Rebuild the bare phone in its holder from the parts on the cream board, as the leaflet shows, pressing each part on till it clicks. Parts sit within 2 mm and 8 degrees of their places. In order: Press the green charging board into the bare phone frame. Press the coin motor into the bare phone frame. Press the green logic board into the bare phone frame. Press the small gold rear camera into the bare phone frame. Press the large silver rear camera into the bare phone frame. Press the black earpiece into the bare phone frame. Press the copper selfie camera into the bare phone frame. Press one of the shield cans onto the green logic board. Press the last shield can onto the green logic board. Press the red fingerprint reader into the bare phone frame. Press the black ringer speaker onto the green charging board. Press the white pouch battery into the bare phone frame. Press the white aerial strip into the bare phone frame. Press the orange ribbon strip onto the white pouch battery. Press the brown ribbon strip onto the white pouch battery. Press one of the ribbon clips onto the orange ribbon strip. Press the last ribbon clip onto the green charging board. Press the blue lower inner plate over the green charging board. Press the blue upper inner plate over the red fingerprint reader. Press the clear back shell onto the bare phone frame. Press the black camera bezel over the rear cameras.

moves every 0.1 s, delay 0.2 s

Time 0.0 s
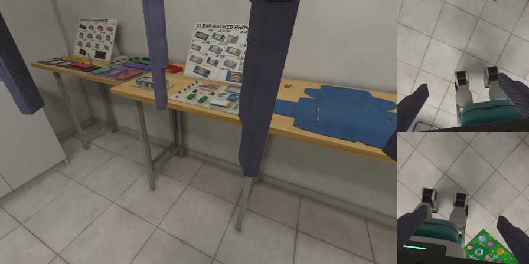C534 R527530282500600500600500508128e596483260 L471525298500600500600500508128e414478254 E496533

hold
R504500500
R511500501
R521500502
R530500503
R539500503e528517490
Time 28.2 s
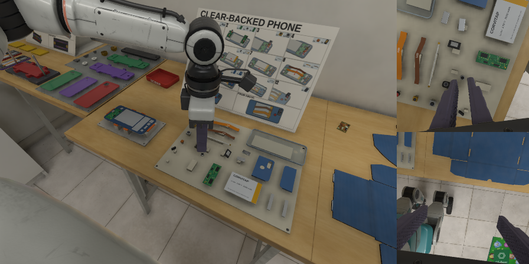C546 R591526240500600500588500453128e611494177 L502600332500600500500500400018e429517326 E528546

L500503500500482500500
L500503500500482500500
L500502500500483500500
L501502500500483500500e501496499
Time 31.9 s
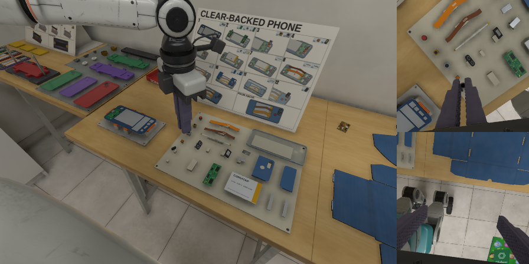C546 R591526240500600500588500453128e611494177 L485592343501600500553499415009e413516321 E528546

L455501529e475510489
L455500529e478509489
L455500530e481509490
L455500530e484508491
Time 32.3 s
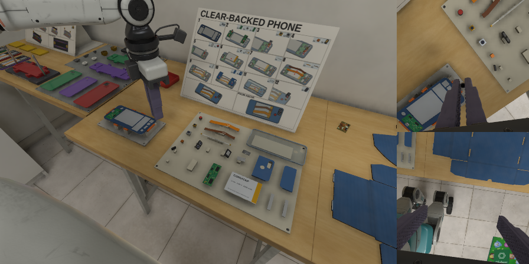C546 R591526240500600500588500453128e611494177 L465591356501600499553499415009e401520316 E528546

L455501530e488507493
L456501529e491505494
L460505526
L467509523
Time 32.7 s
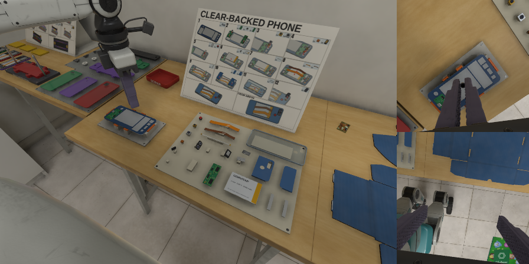C546 R591526240500600500588500453128e611494177 L447592368501600499553499415009e396523313 E528546

L478514515
L489516508
L496513503
L500507501
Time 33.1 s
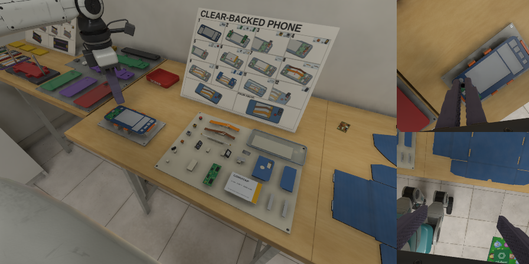C546 R591526240500600500588500453128e611494177 L434597376500600499553500415009e395526312 E528546

L500503500
hold
hold
hold
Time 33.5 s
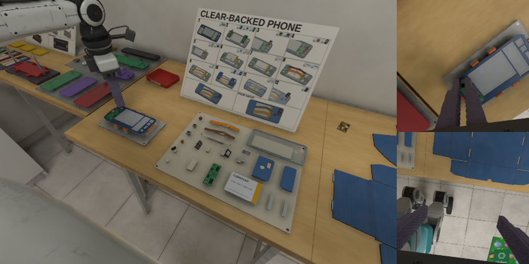C546 R591526240500600500588500453128e611494177 L434599376500600500553500415009e395526313 E528546

L501504500500501500500
L502508500
L501508500
L500505500
L500505500
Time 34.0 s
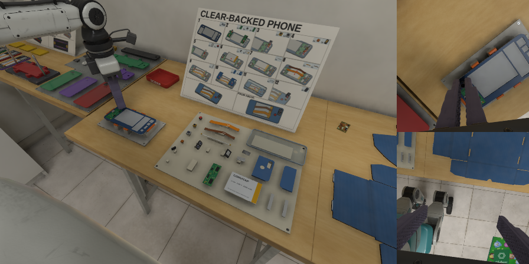C546 R591526240500600500588500453128e611494177 L435602376500600500553500415009e395527313 E528546

L500507500
L500509500
L500512500
L500513500
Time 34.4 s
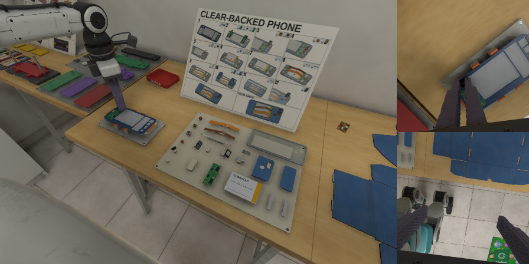C546 R591526240500600500588500453128e611494177 L434603377500600500553501415009e395527314 E528546

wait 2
L500510500500501499510
L500507500500501499506
L500504500500500500500
L500502500
